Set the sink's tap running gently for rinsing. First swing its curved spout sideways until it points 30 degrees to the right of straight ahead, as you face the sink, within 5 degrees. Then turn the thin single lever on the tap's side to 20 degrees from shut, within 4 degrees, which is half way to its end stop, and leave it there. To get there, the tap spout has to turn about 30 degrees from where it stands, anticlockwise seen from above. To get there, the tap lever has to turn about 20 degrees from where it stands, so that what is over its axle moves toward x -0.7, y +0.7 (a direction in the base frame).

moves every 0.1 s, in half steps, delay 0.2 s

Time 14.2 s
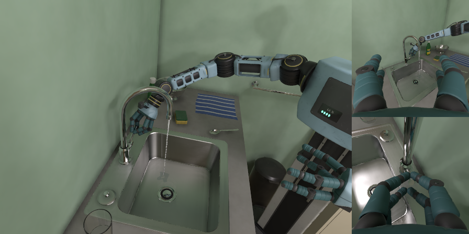C535 R470652429453577456420486559000t518493631i519506632m481500629r481485630e565587481 L581591335425507566567509574112t519566631i519434631m481434631r481566631e685631310

hold
hold
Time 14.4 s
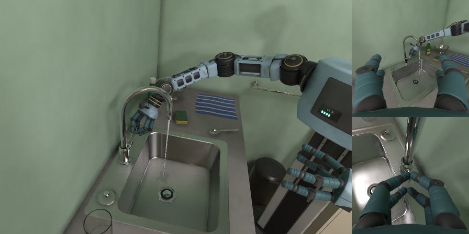C535 R471652429454577456420485558000t518493631i519506632m481500629r481485630e565587481 L581591335425507566567509574112t519566631i519434631m481434631r481566631e685631310

R504500498i500493497m500499500
Rt500495500i500501498m500507501r500497500
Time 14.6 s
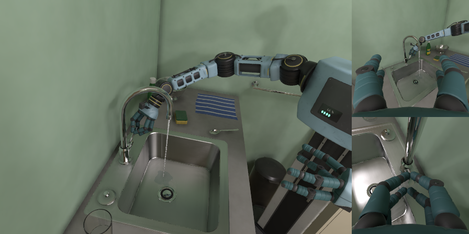C535 R471652429453577456420485558000t518493631i519506632m481500629r481485630e565587481 L581591335425507566567509574112t519566631i519434631m481434631r481566631e685631310

Rt500483501i500516500m500522503r500488501
R504500498t500476501i500525500m500531502r500483501
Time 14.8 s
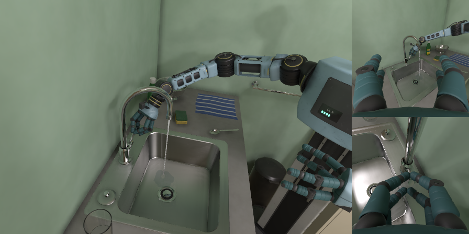C535 R471652429454577456420485557000t518493631i519506632m481500629r481485630e565587481 L581591335425507566567509574112t519566631i519434631m481434631r481566631e685631310

Rt500479500i500526500m500527501r500485501
Ri500516499
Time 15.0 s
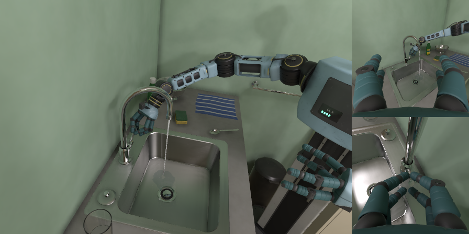C535 R471653429454577455420485557006t518487631i519509631m481506631r481482630e565588481 L581591335425507566567509574112t519566631i519434631m481434631r481566631e685631310

Ri500507499r500495500
Rt500499500
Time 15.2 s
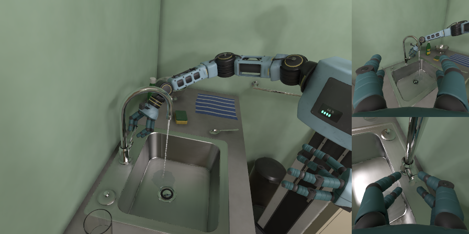C535 R471653429454577455420485557039t518471632i519526632m481526632r481472631e565588481 L581591335425507566567509574112t519566631i519434631m481434631r481566631e685631310

hold
hold
